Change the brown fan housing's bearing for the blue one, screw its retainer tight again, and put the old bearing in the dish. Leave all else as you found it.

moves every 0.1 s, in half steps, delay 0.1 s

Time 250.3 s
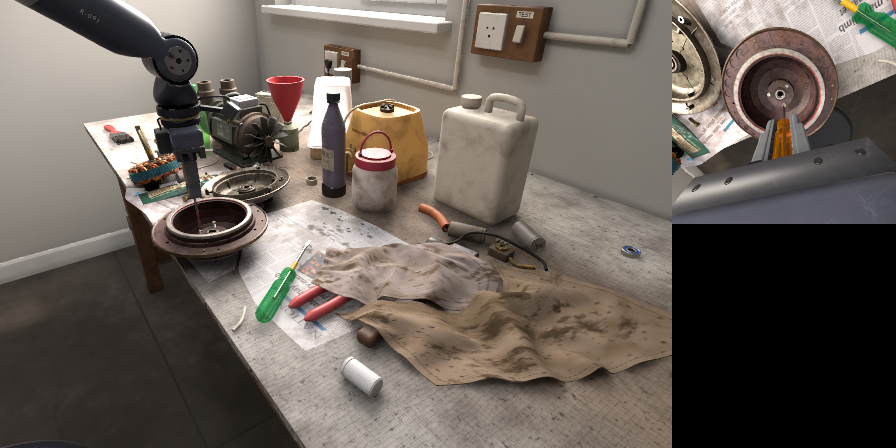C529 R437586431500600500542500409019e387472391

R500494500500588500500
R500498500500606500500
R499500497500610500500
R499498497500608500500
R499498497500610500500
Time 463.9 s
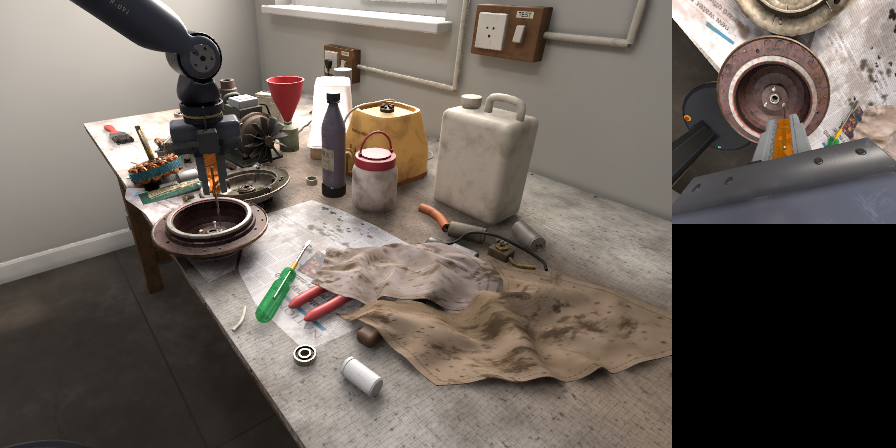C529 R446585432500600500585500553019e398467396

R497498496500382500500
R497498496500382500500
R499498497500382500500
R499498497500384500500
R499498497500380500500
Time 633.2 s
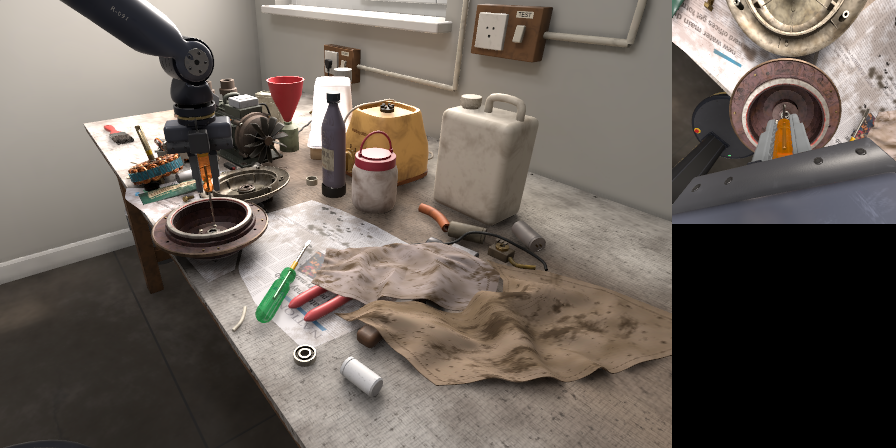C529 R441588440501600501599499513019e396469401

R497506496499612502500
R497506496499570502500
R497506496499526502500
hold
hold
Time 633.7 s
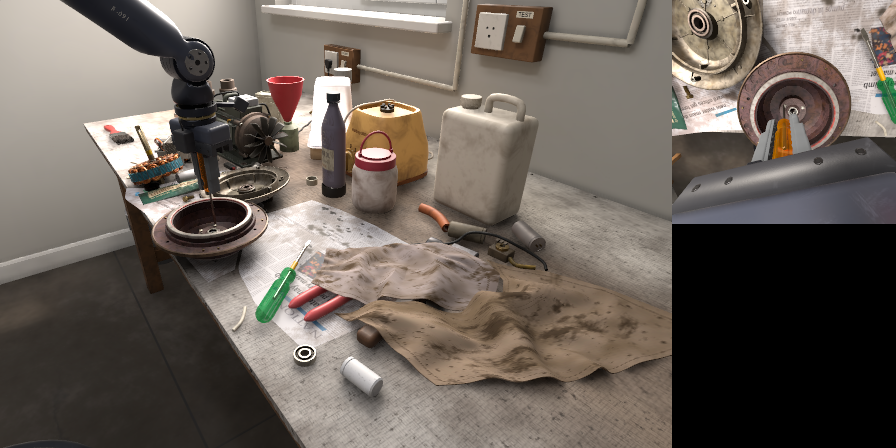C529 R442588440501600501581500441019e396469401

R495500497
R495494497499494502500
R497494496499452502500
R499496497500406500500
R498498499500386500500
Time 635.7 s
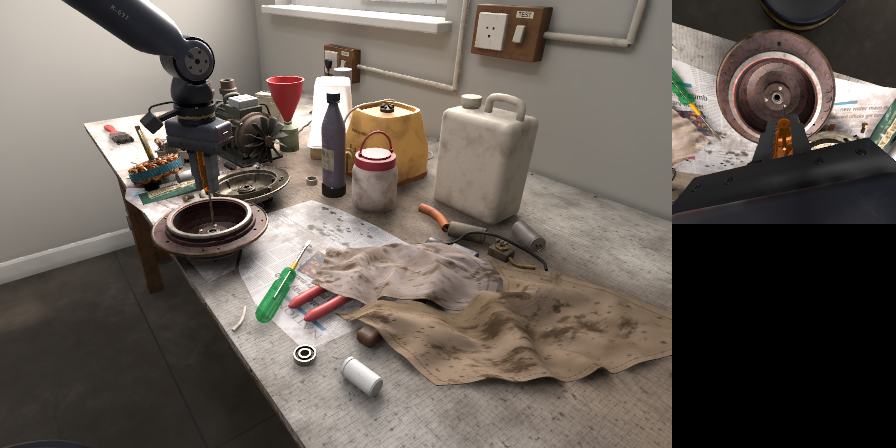C529 R441588439500600500401500516019e396468401

R501498498500382500500
R500498500500382500500
R500498500501382498500
R500498500501382498500
R500498500500382500500
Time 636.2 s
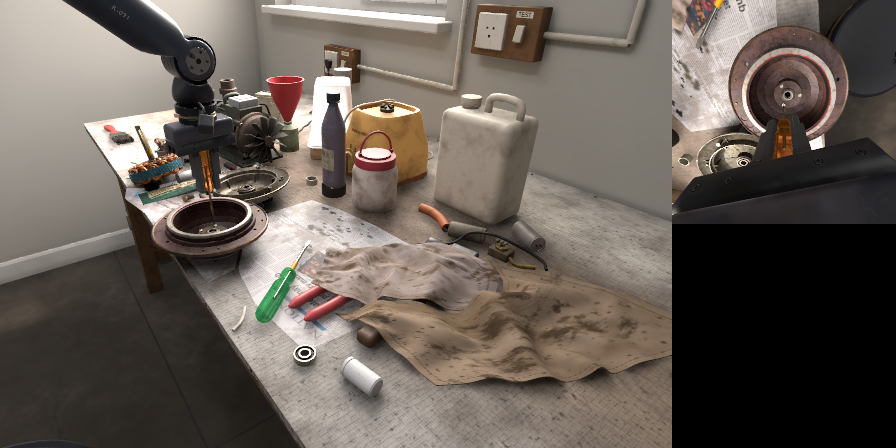C529 R441588440500600500443500418019e396469401

R498498499500382500500
R498498499500382500500
R498498499503390499500
R498504499502432501500
R498508499500484500500
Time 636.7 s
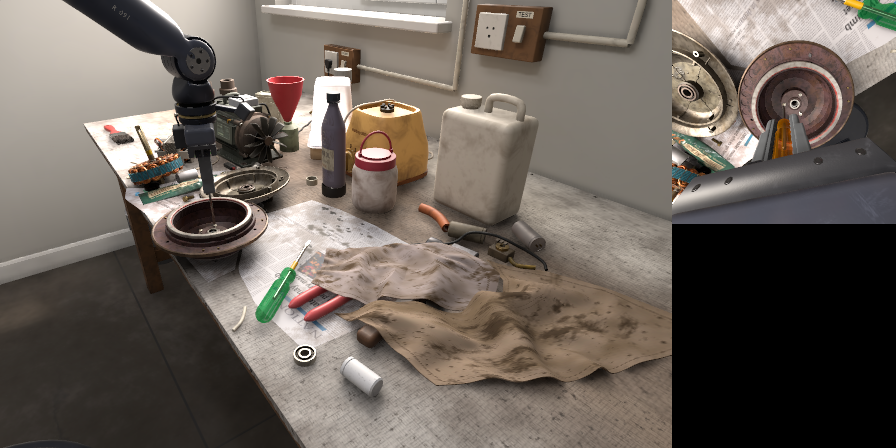C529 R441588440500600500537500407019e396469401

R499506497500546500500
R499506497500594500500
R500506496500616500500
R500506496500620500500
R500506496500622500500
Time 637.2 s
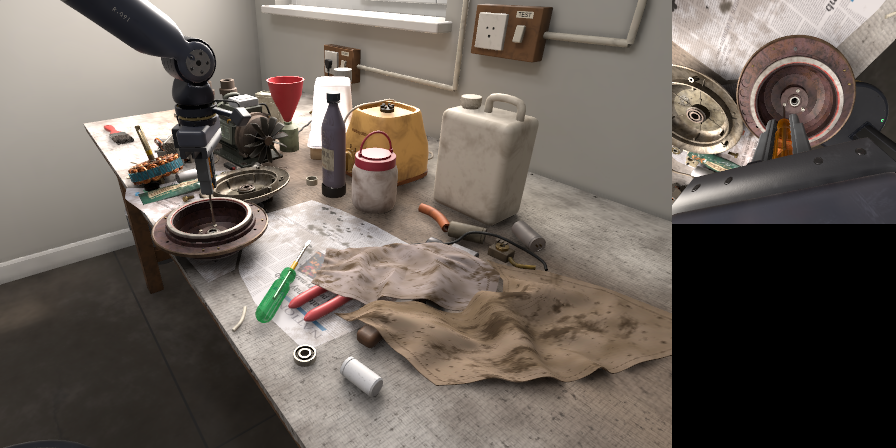C529 R441588440500600501479501402019e397469401

R498506495499620502500
R498506495499622502500
R498506495497620501500
R495506496497620501500
R495506496499620502500
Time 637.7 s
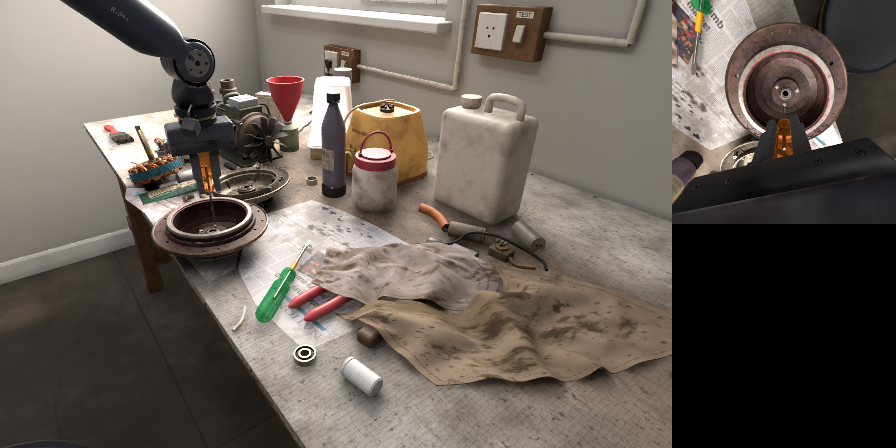C529 R441588440500600501403501476019e397469401

R495506496499620502500
R494506495501620503500
R493506497501620503500
R495506497500620504500
R495506497500620504500
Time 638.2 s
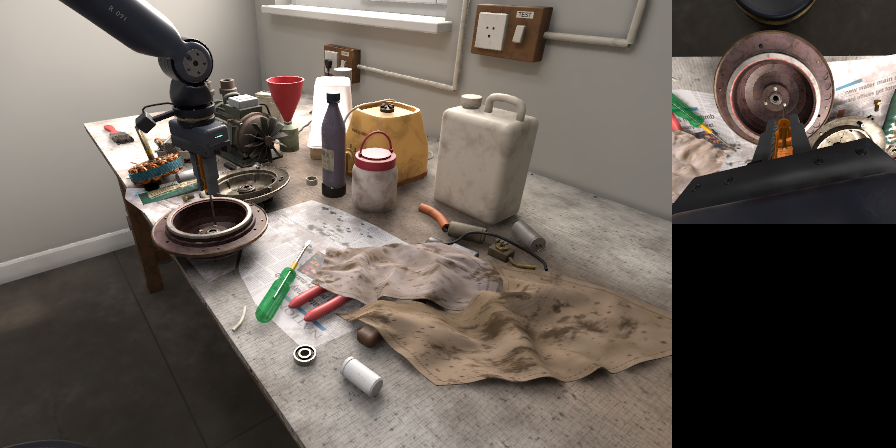C529 R441588440501600501436500577019e396469401

R495506497501622503500
R494506499501622503500
R496506500501620503500
R496506500501620503500
R496506500501620503500
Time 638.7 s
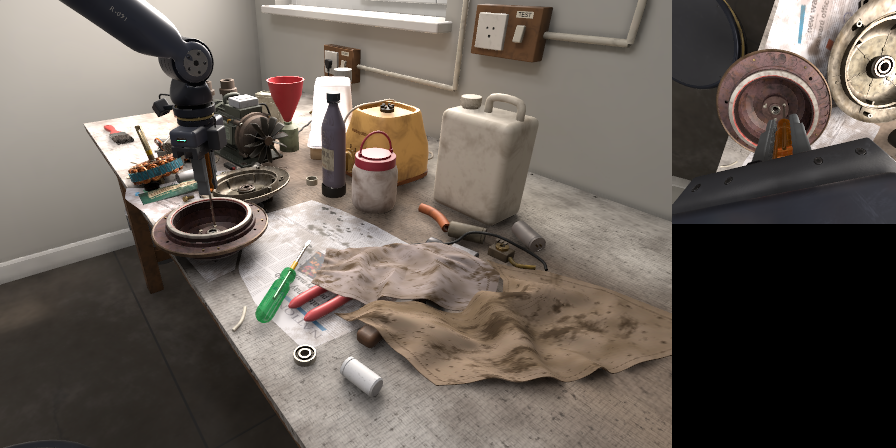C529 R441588440501600500532500595019e396469401

R496506500501622503500
R497506501501622503500
R498506499501620503500
R498506499502620501500
R498506499502620501500
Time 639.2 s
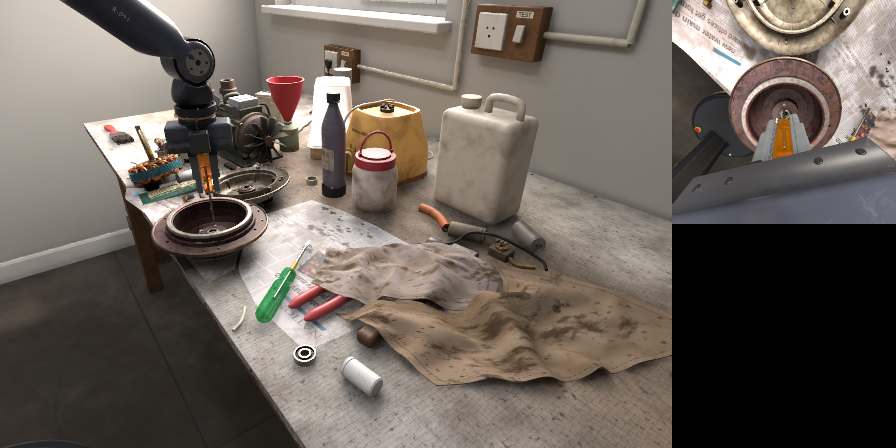C529 R441588440500600500600500501019e397469401

R498506499502612501500
R498506499502570501500
R498506499502526501500
hold
hold
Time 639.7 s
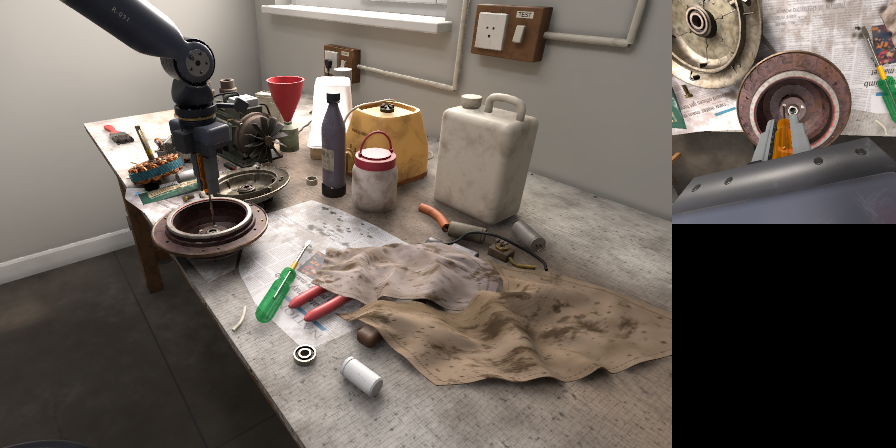C529 R441588440500600500581500441019e397469401

R498500499
R498494499500494500500
R498494499500452500500
R498494499500406500500
R496498498500386500500
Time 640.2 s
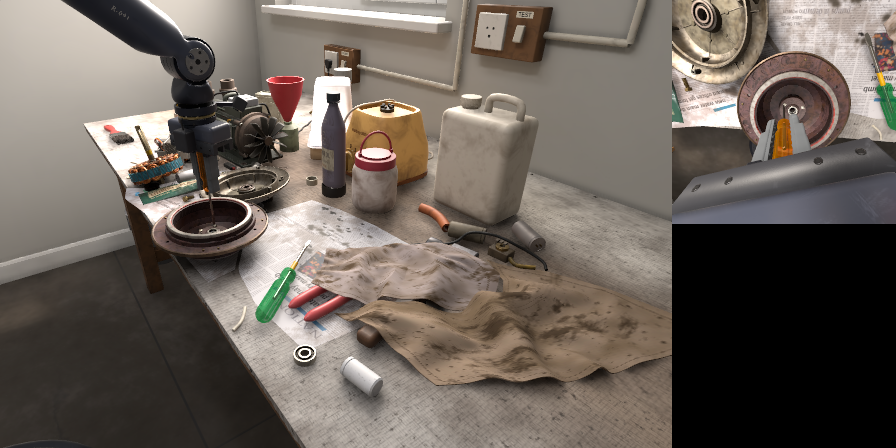C529 R441588440500600500593500463019e396469401

R496498498500382500500
R497498496502384501500
R497498496502382501500
R499498497501380498500
R499498497501382498500
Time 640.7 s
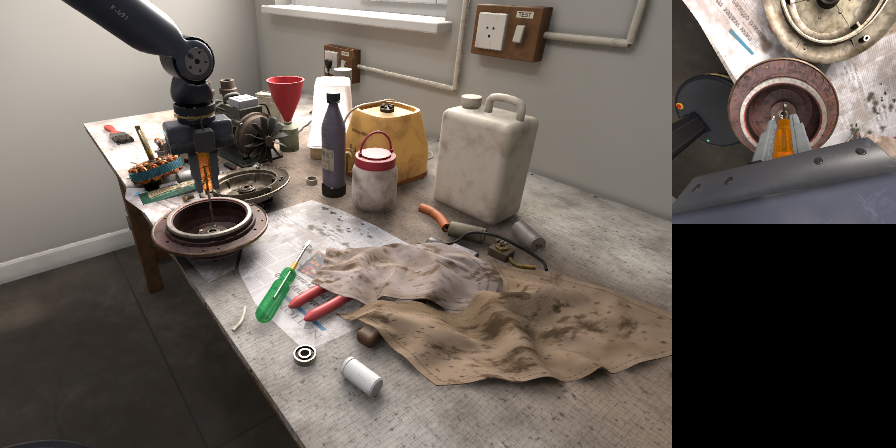C529 R441588440500600500574500568019e396468401

R498498495500382500500
R498500495500382500500
R499500497500384500500
R499498497500382500500
R502498496500382500500
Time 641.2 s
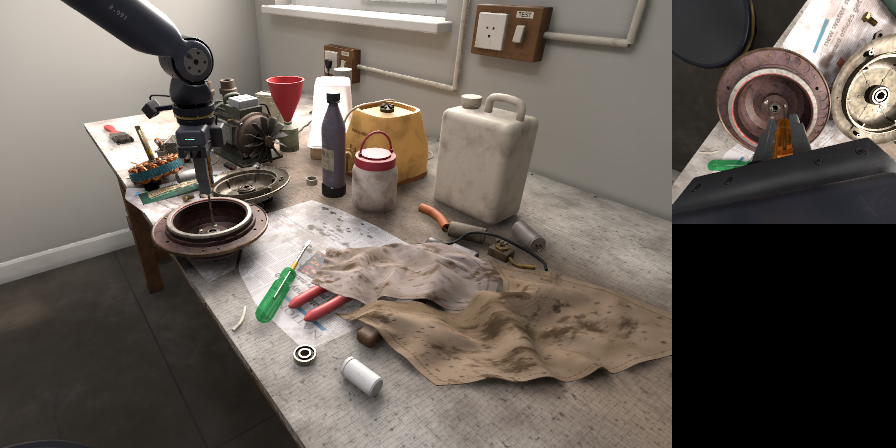C529 R441588440500600500472500596019e396468401

R502498496500382500500
R501498498501382498500
R501498498501380498500
R501498498500382500500
R501498498500382500500
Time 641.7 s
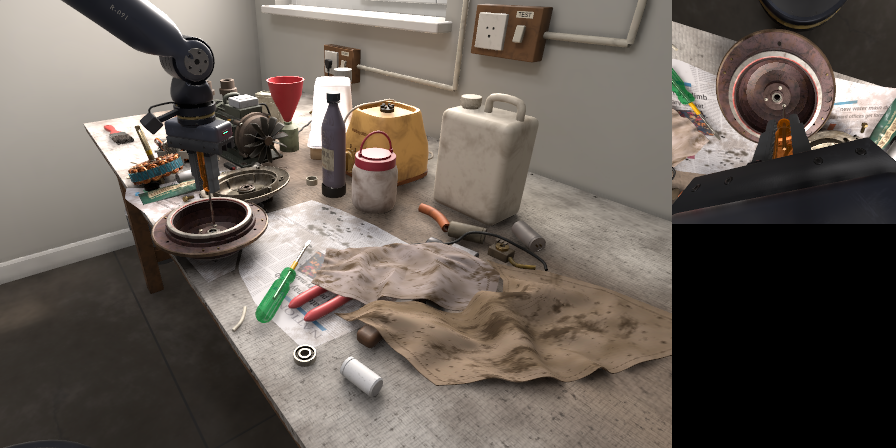C529 R441588439500600500404500527019e396468401

R500498500500382500500
R500498500501384498500
R500498500501382498500
R501498498500380500500
R498498499500382500500
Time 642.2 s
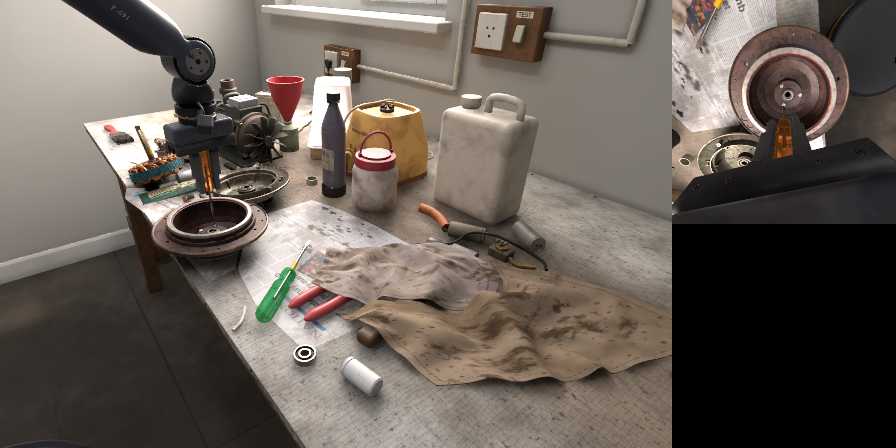C529 R441588440500600500434500425019e396469401

R498498499502382501500
R498498499502382501500
R500500500501390498500
R498504499501432498500
R498508499500484500500
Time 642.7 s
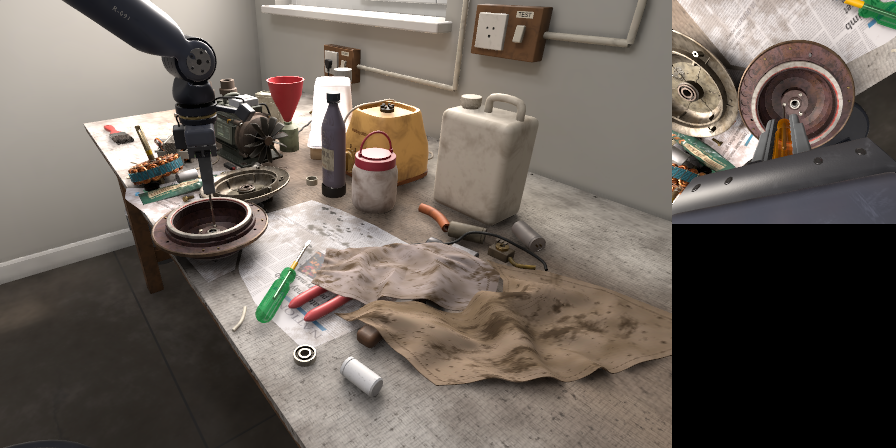C529 R442588440500600500537500407019e397469401

R499506497500546500500
R499506497500594500500
R500506496500616500500
R500506496500620500500
R498506495500620500500
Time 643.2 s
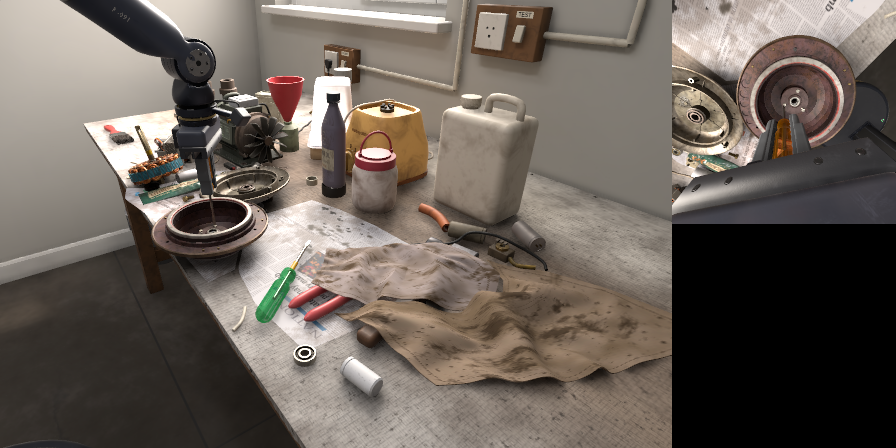C529 R441588440500600501479501402019e397469401

R498506495499620502500
R498506495499620502500
R497506496499620502500
R495506496499622502500
R495506496499620502500
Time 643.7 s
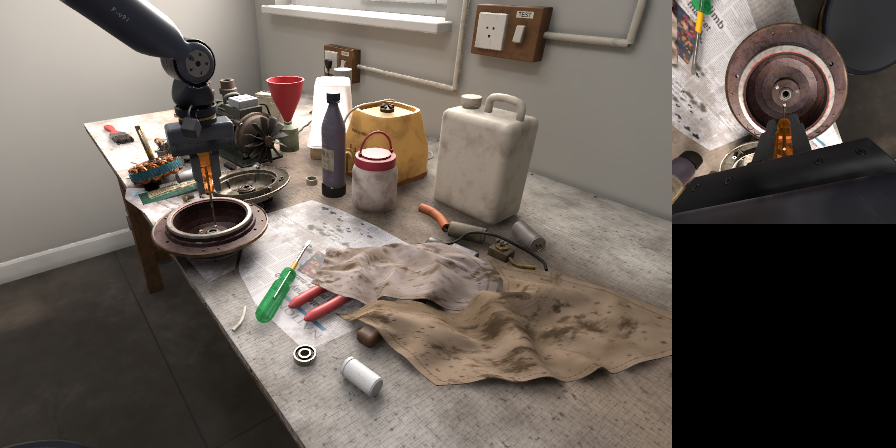C529 R442588440500600501403501477019e397469401

R495506496499620502500
R495506497499620502500
R495506497501620503500
R495506497501620503500
R495506497501620503500
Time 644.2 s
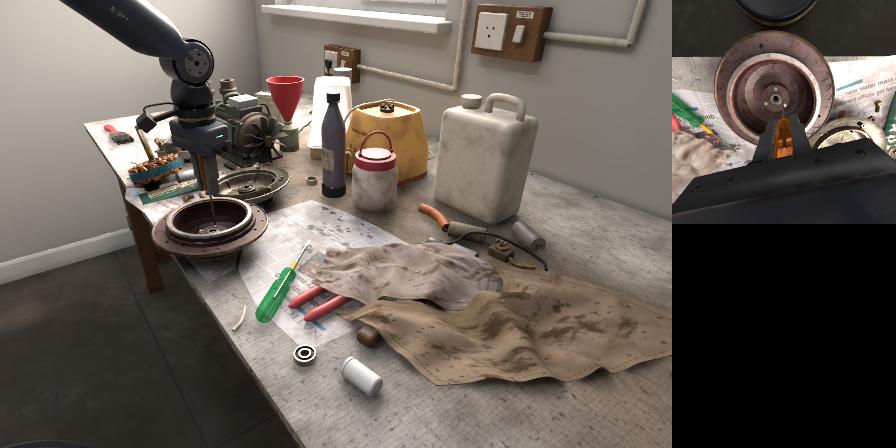C529 R441589440501600500436500577019e396469401

R494506499501622503500
R496506500501620503500
R496506500501620503500
R496504500501622503500
R496504500502620501500
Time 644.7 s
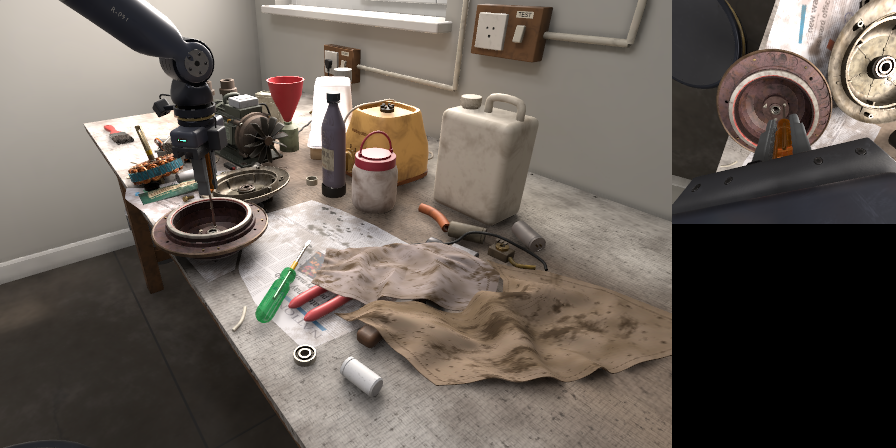C529 R441589440500600500531500595019e396469401

R497504501502620501500
R497504501501620503500
R500506500501620503500
R501506498500622500500
R499506497500622500500
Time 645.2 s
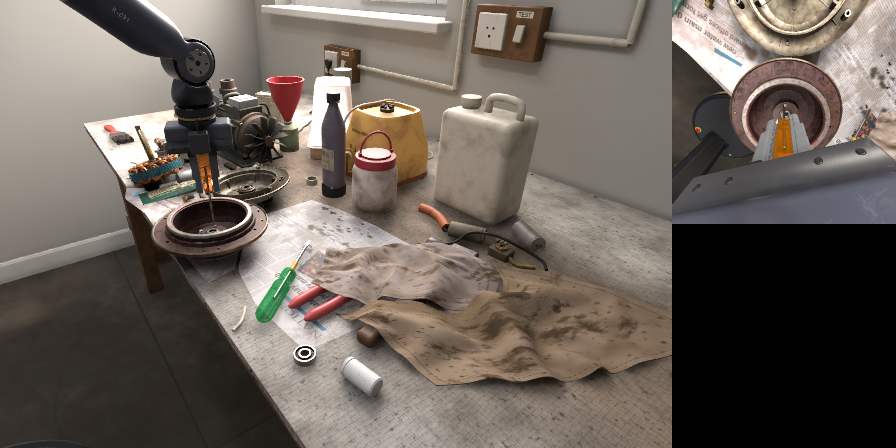C529 R441589440500600500599500513019e397469401

R499506497500612500500
R499506497500570500500
R499506497500526500500
hold
hold
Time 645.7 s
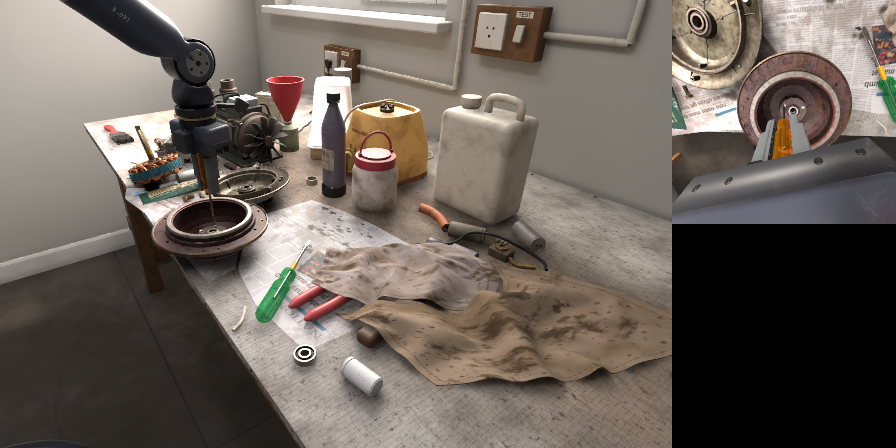C529 R441589440500600500581500441019e397469401

R498500499
R498494499500494500500
R497494496500454500500
R497496496502410501500
R499498497502390501500
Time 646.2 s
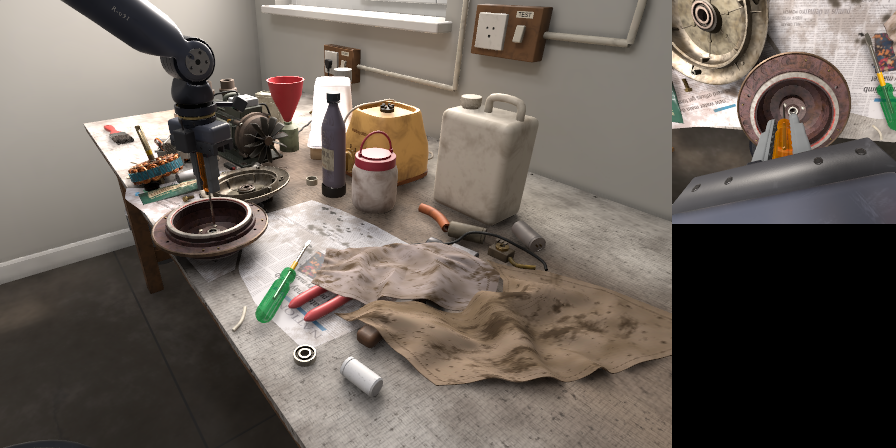C529 R441588440500600500589500454019e396469401

R498498499500384500500
R496498498500384500500
R497498496500384500500
R498498495501386498500
R499498497501386498500
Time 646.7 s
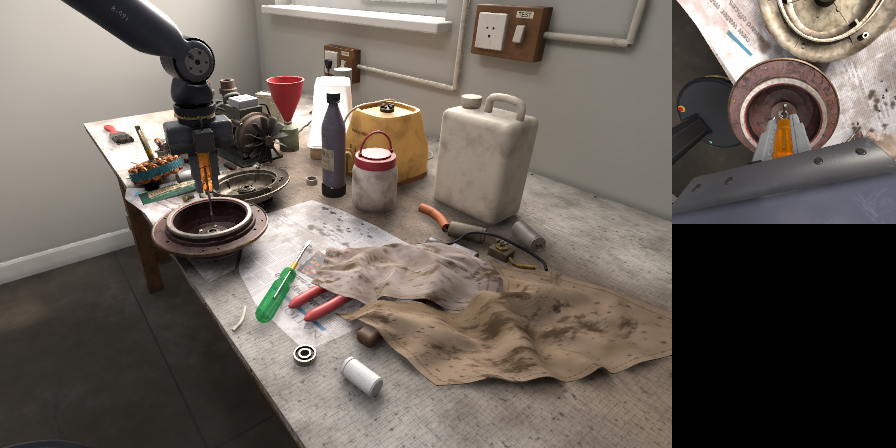C529 R441588440499600500583500556019e396469401

R499498497500386500500
R497498496500384500500
R500498496500384500500
R500498496500386500500
R500500496500386500500
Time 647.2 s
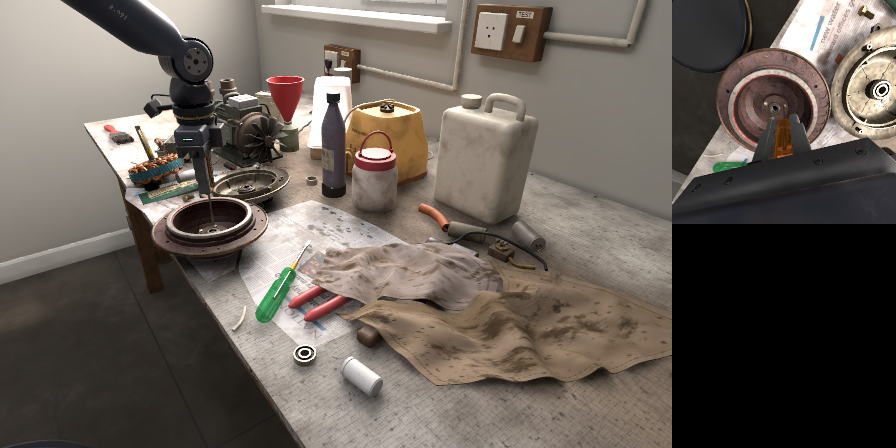C529 R441588440500600500489500599019e396468401

R501500498500392500500
R501504498500432500500
R499508497500486500500
R496506498500544500500
R496506498500592500500
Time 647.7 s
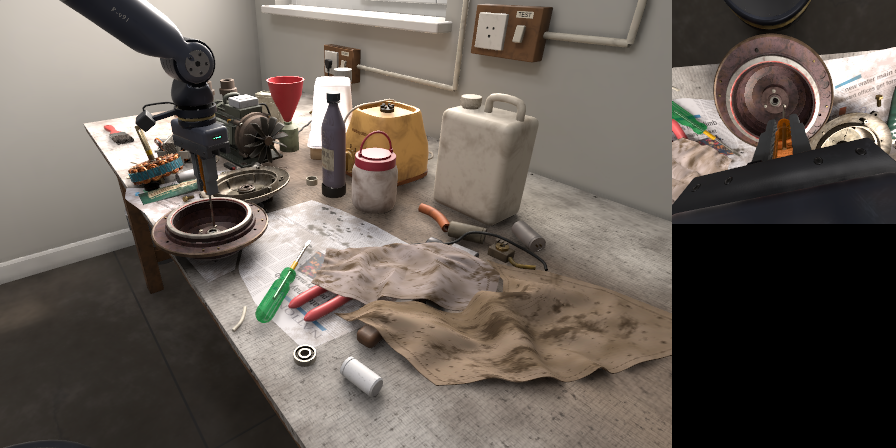C529 R441589439500600500430500571019e397469401

R498506499500614500500
R498506499500616500500
R498506499500616500500
R498506499500618500500
R498506499499618502500
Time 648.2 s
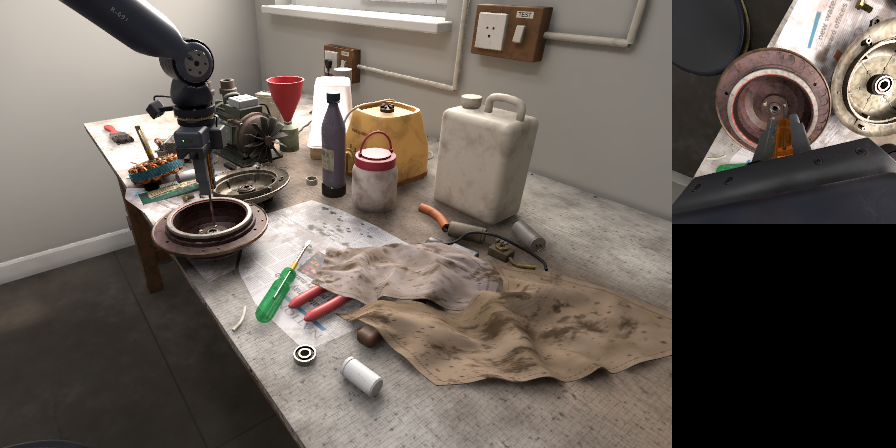C529 R441589440500600500515500599019e396469401

R498506499501618503500
R498506499500616500500
R498506499500618500500
R498506499500618500500
R499506497501618503500
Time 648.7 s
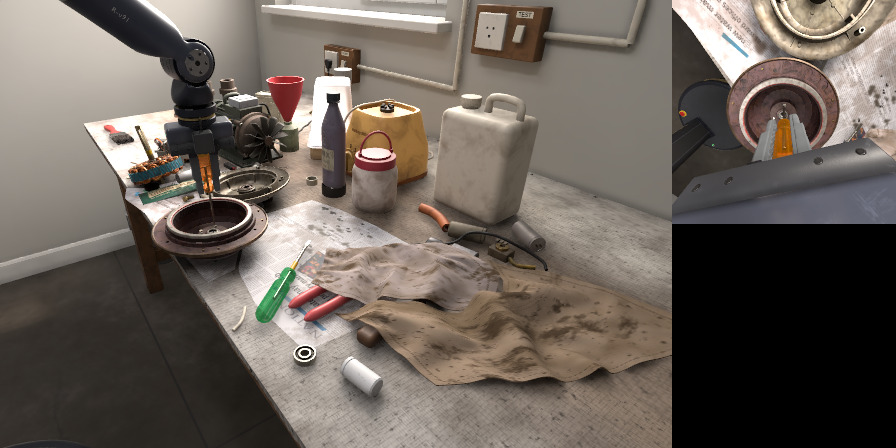C529 R441589440500600500598500522019e396469401

R499506497501618503500
R499506497500610500500
R498506499498568499500
R498506499500524500500
hold
